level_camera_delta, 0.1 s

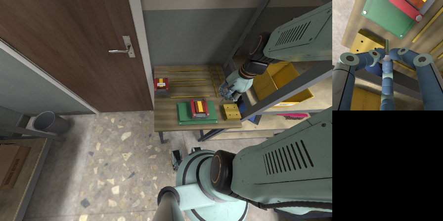R 297 463 297, 1 100 0, -9 0 100, 6, tips 0 -12 146, 9 6 146, -9 6 146. Base. Camera 1492, 0 91 42, 100 0 0

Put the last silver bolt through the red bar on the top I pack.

R458496518500518501505t500520489i476486482m524485482 B500500500
